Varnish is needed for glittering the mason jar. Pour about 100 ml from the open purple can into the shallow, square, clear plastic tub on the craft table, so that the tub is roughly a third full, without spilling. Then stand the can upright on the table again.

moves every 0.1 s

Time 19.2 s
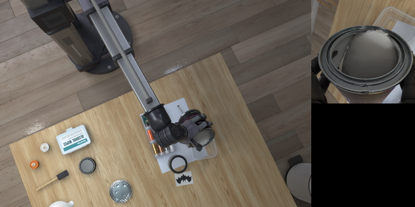C581 R541823274555583512446546429094t518448647i518558648m482560647r482446647e494772288

R500501499503500502500
R500501499503500502500
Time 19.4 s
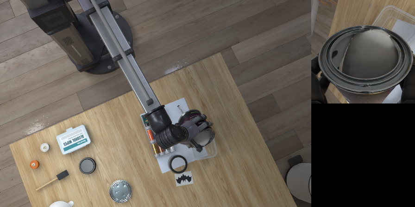C581 R541823273554583514446547430094t518448647i518558648m482560647r482446647e495772287

R500500500503500502500
R499500500503500502500
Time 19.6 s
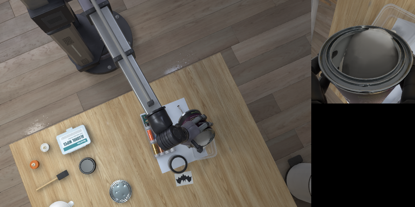C581 R541824273553583516445548431094t518448647i518558648m482560647r482446647e496772286

R500500499503500502500
hold
